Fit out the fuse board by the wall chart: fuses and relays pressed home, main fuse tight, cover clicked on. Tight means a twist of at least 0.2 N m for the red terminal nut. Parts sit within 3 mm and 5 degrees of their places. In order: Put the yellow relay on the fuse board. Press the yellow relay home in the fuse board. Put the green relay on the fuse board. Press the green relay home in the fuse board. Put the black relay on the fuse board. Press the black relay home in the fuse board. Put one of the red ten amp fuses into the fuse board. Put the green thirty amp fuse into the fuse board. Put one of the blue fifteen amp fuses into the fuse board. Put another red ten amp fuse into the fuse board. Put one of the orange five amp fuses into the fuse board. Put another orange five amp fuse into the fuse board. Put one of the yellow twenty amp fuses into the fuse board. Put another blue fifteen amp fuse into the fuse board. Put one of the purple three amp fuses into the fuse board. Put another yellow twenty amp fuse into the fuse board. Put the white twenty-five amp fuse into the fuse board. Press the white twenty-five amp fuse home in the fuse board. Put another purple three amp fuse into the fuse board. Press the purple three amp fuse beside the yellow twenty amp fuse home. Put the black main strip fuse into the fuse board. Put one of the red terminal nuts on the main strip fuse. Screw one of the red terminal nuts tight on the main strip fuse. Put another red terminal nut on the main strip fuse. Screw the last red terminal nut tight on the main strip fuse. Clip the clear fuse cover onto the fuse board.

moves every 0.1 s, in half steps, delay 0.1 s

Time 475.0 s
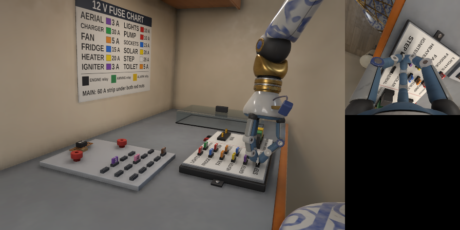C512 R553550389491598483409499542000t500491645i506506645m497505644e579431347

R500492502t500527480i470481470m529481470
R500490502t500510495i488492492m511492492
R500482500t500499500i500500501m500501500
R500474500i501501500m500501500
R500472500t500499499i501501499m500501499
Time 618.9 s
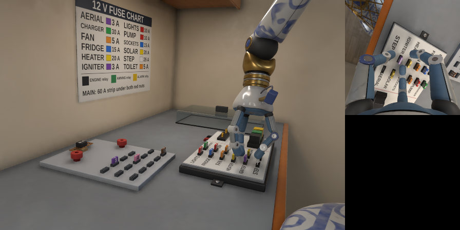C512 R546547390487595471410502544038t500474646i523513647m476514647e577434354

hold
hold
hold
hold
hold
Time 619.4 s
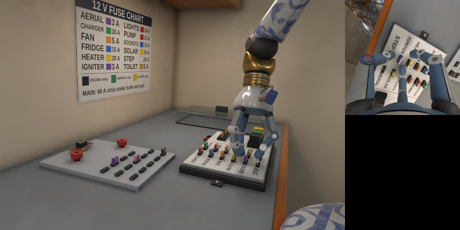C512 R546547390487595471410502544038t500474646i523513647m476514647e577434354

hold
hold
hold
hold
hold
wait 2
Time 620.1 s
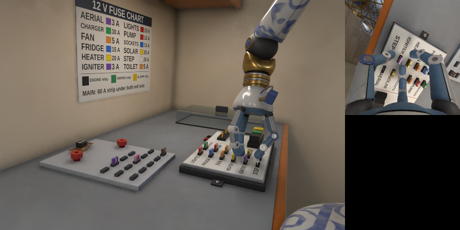C512 R546547390487595471410502544038t500474646i523513647m476514647e577434354

hold
hold
hold
hold
hold
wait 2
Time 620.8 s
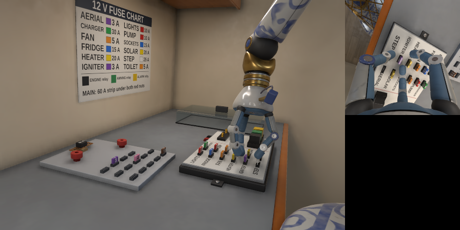C512 R546547390487595471410502544038t500474646i523513647m476514647e577434354

hold
hold
hold
hold
hold
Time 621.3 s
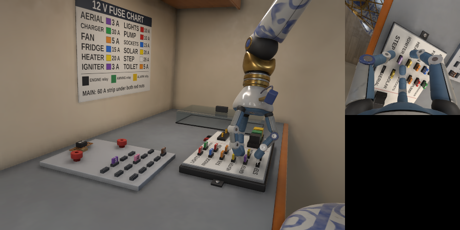C512 R546547390487595471410502544038t500474646i523513647m476514647e577434354

hold
hold
hold
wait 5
Rt500494503
hold
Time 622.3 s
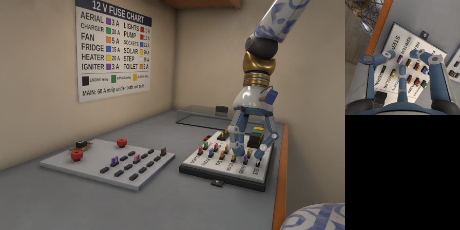C512 R546547390487595471410502544038t500474646i523513647m476514647e577434354

hold
Rt500493503
hold
hold
Rt500493502
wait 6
Rt500493502
hold
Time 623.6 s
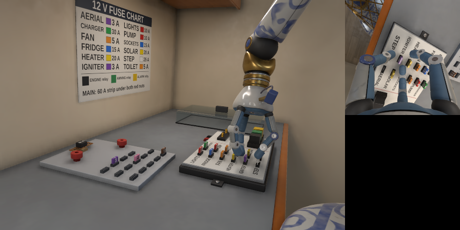C512 R546547390487595470410502544038t500474646i523513647m476514647e577434354

hold
hold
hold
hold
hold
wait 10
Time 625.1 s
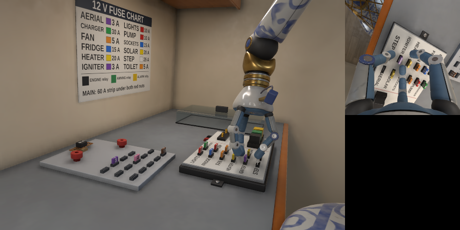C512 R546547390487595471410502544038t500474646i523513647m476514647e577434354

hold
R511512525
R508510518
R505508513t500494503
R503504507
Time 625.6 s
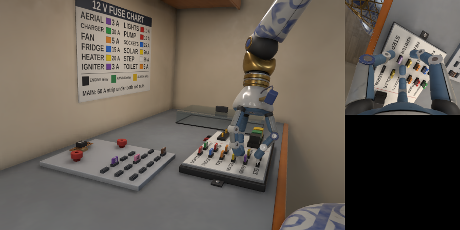C512 R546547390487595471410501544038t500473646i523513647m476514647e577433353

R502500502
R500496498
R499488496
R499482494
R499486496t500503499
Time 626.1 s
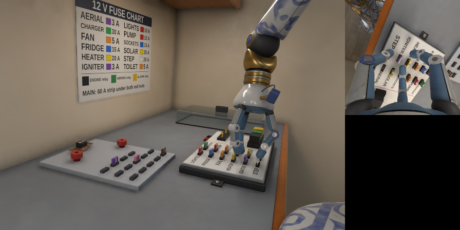C512 R546546389487595473409499542041t500469649i523513647m476514647e578432350

Rt500505498
hold
hold
hold
R504502501502500498500t500504500i497499500m503498500
R508502502t500510500i493496500m508495500
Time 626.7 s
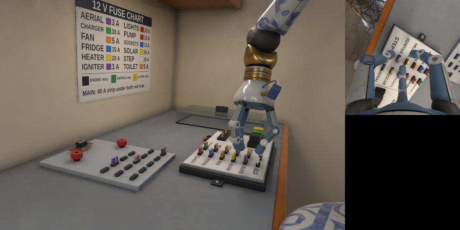C512 R546544388487596474409499541038t500473647i523513647m476514647e578431348

R508500500502500498500t500505498i495497498m506496498
R510500500504500499500t500517492i479488489m522487489
R510502500505500497500t500504500i497498500m503498500
R510502500505500497500t500500502m500500502
R508502500t500496502i503502503m497502502
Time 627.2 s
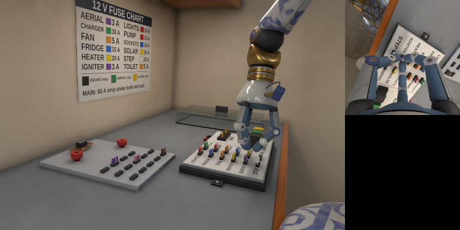C512 R548544389489597477409499541005t500488643i509505642m492505642e579431346

R510500500504500499500t500514492i482489489m519489488
R510500500505500497500t500500501i500500501m499501501
R511500498505500497500t500503499i496497498m504498498
R510502500t500494504i507505504m492505505
R510502500504500499500
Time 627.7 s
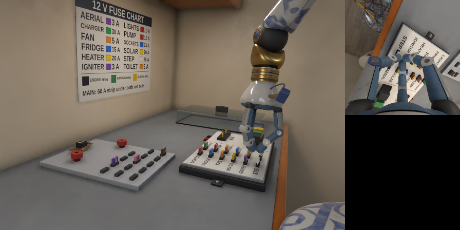C512 R551545389491598481409499541005t500488645i509504644m492504643e580430344

R508504500
R504508499502500498500
R502510500
R502510500
R502506500
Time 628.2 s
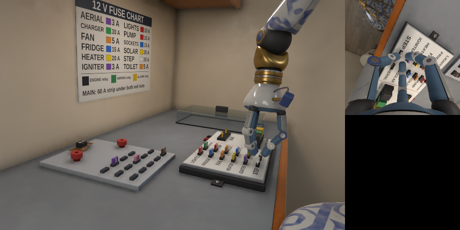C512 R552546389491598483409499541015t500484647i514508646m487507647e580430344

hold
hold
R498502500
R500506500
R500508500
R500510500
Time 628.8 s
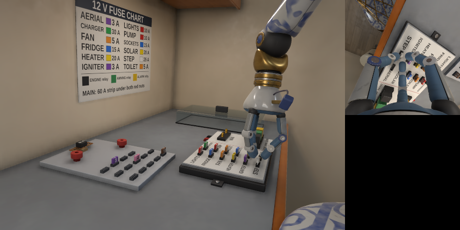C512 R553548389492598483409499541015t500484647i514508646m487508647e580430345

R500512500
R500512500
hold
hold
R500500500
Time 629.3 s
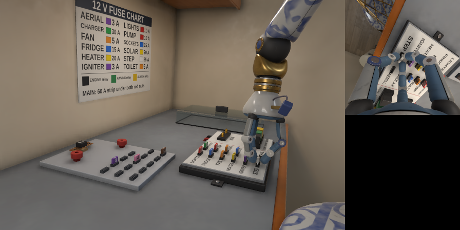C512 R553550389492598483409499541015t500484647i514508646m487508647e579431347

hold
Rt500503500i498499501m503499500
Rt500505500i496498501m505498500
Rt500505500i496498500m505497500
Rt500501500i495497500m505497500
Ri499499499m505497499
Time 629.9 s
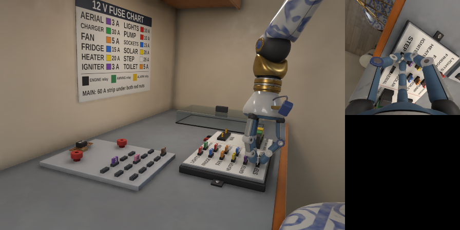C512 R553550389492598483409499541008t500487647i511506647m490506647e579431347

Rt500509495i490494494m509494494
Rt500525485i473484478m525485478
Rt500536473i462477460m536478460
Rt500537470i463476457m536477457
Rt500532476i467479465m533479464
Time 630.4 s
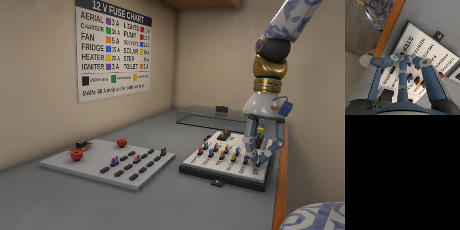C512 R553551389492598483409499541000t500490646i505505644m495504645e579431347

Rt500527482i472482474m529482473
Rt500528480i471481471m530481470
Rt500527482i472482474m528482473
hold
Rt500528480i471481471m530481470
Rt500527482i472481474m528482473
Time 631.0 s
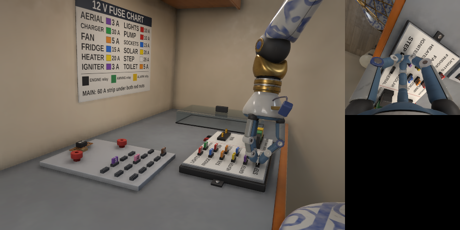C512 R553551389492598483409499541000t500490646i505505645m495504645e579431347

hold
Rt500528480i471481471m530481470
R501496504
R503494507t500527482i472482473m528482473
R502494509t500530479i469480468m531480468
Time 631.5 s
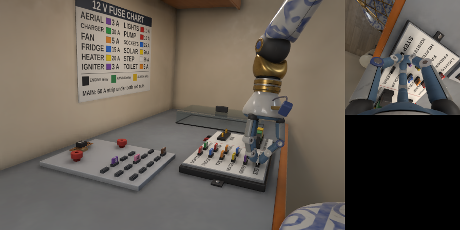C512 R553551389492598483409500541000t500490646i505505645m495505645e579431347

R504492511t500533475i466478462m534478462
R505490513t500536471i463477456m537477456
R505490513
R505490513m536477456
Rt500535471
